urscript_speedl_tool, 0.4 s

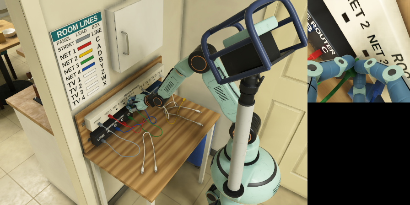R -150 987 1154, -73 54 42, 23 -39 89, 5, tips 0 -15 146, 2 1 144, -12 8 146. Base. Camera 1200, 0 64 76, 100 1 0

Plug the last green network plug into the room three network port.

speedl(in_tool([0.012, 0.009, 0.016, -0.03, 0.02, -0.01]), a=5)
rq_move(255)
set_thumb([0.000, 0.000, 0.000])
set_index([0.000, 0.000, 0.000])
set_middle([0.000, 0.000, 0.000])
set_base([0.000, 0.000, 0.000])
